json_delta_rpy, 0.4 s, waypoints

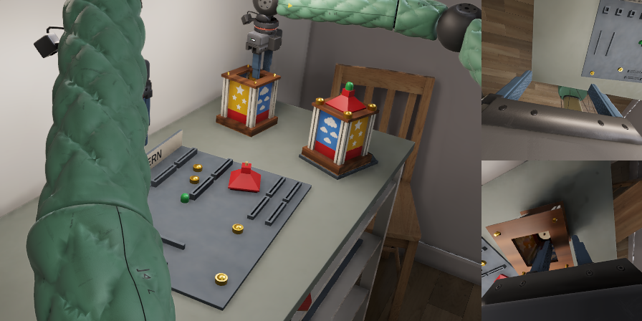R 937 -522 149, 0 0 -100, -11 -99 0, 39. L 687 361 340, 0 0 -100, 0 -100 0, 110. Base. Camera 216 852 709, 42 -77 -48, -85 -52 8

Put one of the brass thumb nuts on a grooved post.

{"right": {"position": {"x": 0.0, "y": -0.2, "z": 4.4}, "rotation": {"roll": 0.0, "pitch": -0.1, "yaw": 0.0}, "grip": 0.38}, "left": {"position": {"x": -0.1, "y": 0.0, "z": 0.1}}}
